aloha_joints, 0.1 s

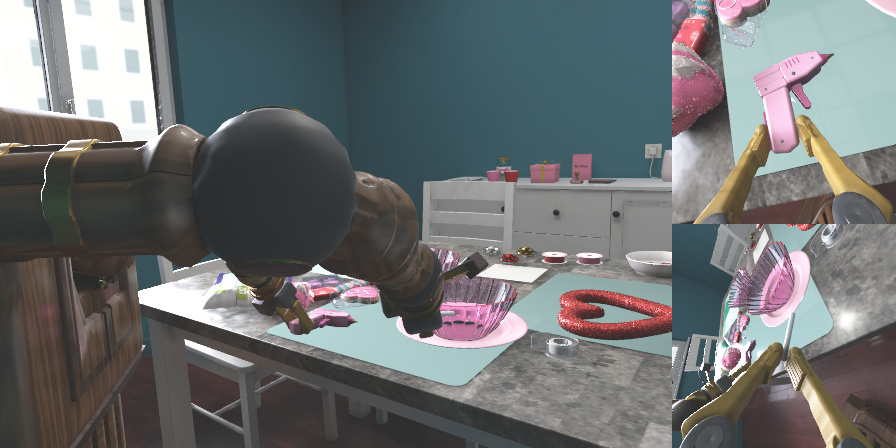R joints 94 16 65 86 118 8 51, 542 111 897, 27 81 -52, 7 -55 -83, 5. L joints 93 80 48 132 24 74 117, 361 434 783, 44 41 -80, 69 -73 0, 30. Torso joints 354. Camera 368 -593 1152, 8 98 -16, 99 -9 -5
[1.624, 1.400, 0.843, 2.303, 0.414, 1.298, 2.046, 0.30, 1.634, 0.278, 1.135, 1.494, 2.062, 0.140, 0.888, 0.05, 0.354]

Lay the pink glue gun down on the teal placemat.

[1.627, 1.401, 0.845, 2.305, 0.417, 1.301, 2.043, 0.00, 1.634, 0.279, 1.134, 1.494, 2.062, 0.139, 0.888, 0.00, 0.355]
